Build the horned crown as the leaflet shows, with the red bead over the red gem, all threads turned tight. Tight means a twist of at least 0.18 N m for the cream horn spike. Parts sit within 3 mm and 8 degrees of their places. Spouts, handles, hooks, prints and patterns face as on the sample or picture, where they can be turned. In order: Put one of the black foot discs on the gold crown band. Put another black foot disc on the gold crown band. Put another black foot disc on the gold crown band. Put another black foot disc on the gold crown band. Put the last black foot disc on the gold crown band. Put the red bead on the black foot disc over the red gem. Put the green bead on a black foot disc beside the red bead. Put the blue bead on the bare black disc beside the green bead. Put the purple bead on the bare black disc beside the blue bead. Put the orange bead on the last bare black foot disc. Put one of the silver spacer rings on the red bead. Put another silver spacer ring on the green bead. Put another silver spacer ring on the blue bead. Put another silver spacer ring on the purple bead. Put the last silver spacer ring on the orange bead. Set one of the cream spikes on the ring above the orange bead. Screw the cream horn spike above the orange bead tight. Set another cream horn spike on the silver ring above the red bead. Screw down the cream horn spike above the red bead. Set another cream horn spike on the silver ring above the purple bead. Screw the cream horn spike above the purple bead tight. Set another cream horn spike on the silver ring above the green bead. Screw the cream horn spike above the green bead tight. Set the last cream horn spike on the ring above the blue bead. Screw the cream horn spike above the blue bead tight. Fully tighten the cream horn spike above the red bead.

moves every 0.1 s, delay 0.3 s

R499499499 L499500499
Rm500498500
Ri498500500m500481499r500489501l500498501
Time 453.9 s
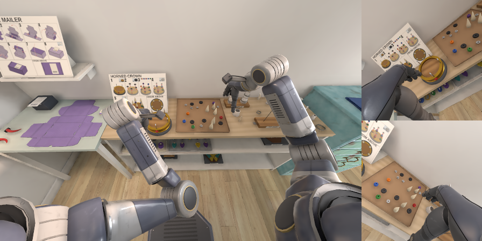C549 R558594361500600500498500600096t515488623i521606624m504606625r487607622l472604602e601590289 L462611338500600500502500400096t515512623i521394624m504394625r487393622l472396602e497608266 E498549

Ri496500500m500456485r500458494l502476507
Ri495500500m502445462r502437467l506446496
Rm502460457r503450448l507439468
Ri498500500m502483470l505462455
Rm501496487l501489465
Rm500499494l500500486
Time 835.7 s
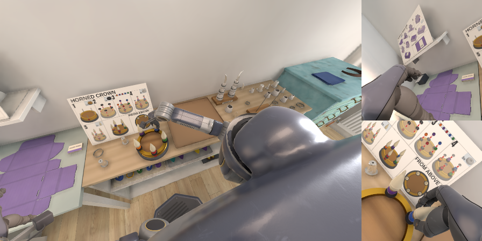C552 R463647358500600499447500585020t515528624i525563626m506562625r490542556l478542551e554613320 L377609259455583534566556450096t515512623i521394624m504394625r487393622l472396602e478624236 E463552

R500499498501531499500t503512497i499495498r500501500e469497505
R500499499500518499500t501504499i500498499m500498499r501500500
Rt500499500i501500500m500500501
Rt501498500i500502500m500502500r500499500
Rt501497500i500503500m500503500
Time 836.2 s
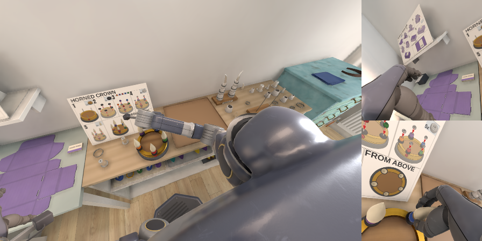C552 R463647358499600501519500598020t514528624i524563625m506563625r490543556l478542551e535617321 L377609259455583534566556450096t515512623i521394624m504394625r487393622l472396602e478624236 E463552

R500500498t501496500i500504500m500504499
Ri500505500m500505500r500500503l500499503
Rt501500500i499504500r500499504
R500500499500499500500i499502500r500497504l501497504
R500500499500490500500r500499505l501498503
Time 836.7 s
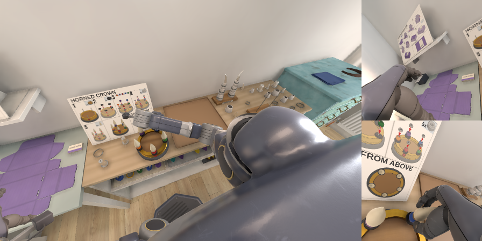C552 R463647358500600500521500598029t514523624i525567625m506567625r490542556l478541551e533616321 L377609259455583534566556450096t515512623i521394624m504394625r487393622l472396602e478624236 E463552

R501499499500479500500r500500504l501499503
R501499500500466500500r500501503e532500498
R501500499500455500500r500500502l500500502
R501499499500450500500r500500502e543491499
R500499499500449500500m501500500l500500502
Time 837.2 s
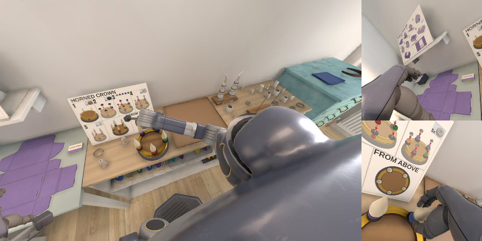C552 R463647358500600500499500600031t515524624i524570625m506569625r490540564l479539557e537617321 L377609259455583534566556450096t515512623i521394624m504394625r487393622l472396602e478624236 E463552

R500499499500449500500
R500499499500450501500
R501499500499453501500
R501499500499455500500
R500498500500455501500
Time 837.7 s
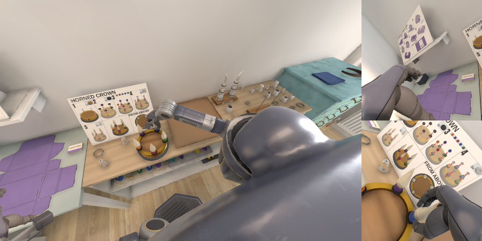C552 R463648357501600500418501558031t515524624i524570625m507569625r490540566l479539560e557611321 L377609259455583534565556450096t515512623i521394624m504394625r487393622l472396602e478623236 E463552

R499498500500454501500
R499499499500453501500
R499499498500450500500e464483521
R499499498500449500500
R499498499500449500500
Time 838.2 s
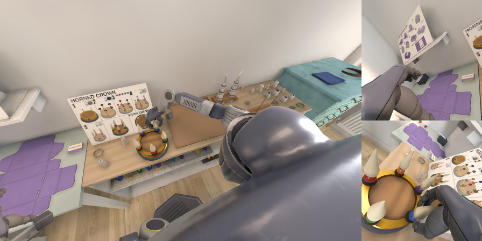C552 R463648358501600500403501475031t515524624i524570625m507569625r490540566l479539560e557599331 L377609259455583534565556450096t515512623i521394624m504394625r487393622l472396602e478623236 E463552

R500499498500453501500t500505500i500495500m500495500e451479513
R500499498500462501500
R501499499500475500500t500505500i500495500m500495500
R500499499500488500500t500499500i500495500m500495500
Ri500497500m500498500
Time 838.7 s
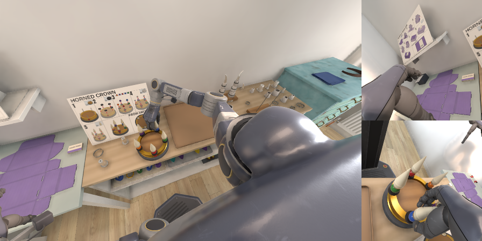C552 R463647357500600500460500408026t515526624i524568625m507567625r490540566l479539560e535589341 L377609259455583534566556450096t515512623i521394624m504394625r487393622l472396602e478624235 E463552

Rt500506498l500500499
Rt501512497i499496498m499497498r500500497l500500498
R501500500501505499500t501516496i499494498m499494497l501500497
R501500499501514499500t501514497i499493498
R501499499500526500500r499500497l501501497
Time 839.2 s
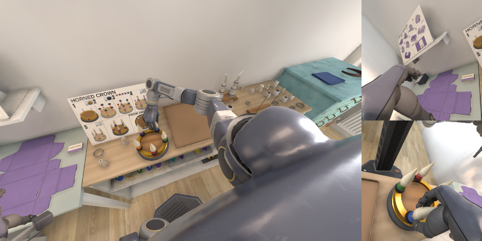C552 R463647358499600499476499403022t515527624i524564626m507564625r490540566l479539559e527587342 L377609259455583534566556450096t515512623i521394624m504394625r487393622l472396602e478623236 E463552

R501499499500539500500i498492498e541515493
R501500499500548500500r500500497l500500498
R501500499500551501500r500501497l500500498e549518483
R501499499500551501500
R500500499500550500500t503513497r500501497l500501498
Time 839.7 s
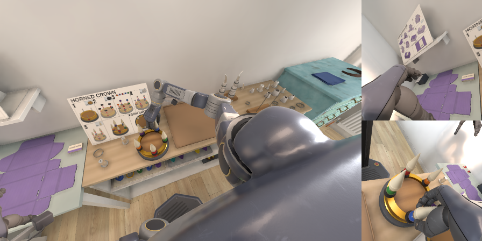C552 R463647358501600500434501425020t514529624i524564625m506563625r490540561l479540555e538591340 L377609259455583534566556450096t515512623i521394624m504394625r487393622l472396602e478624236 E463552

R500500498500549500500e523522477
R500500498500547500500
R500500498500545500500r500501499l500501499e505522481
R500500499500546500500
R500500499500548500500
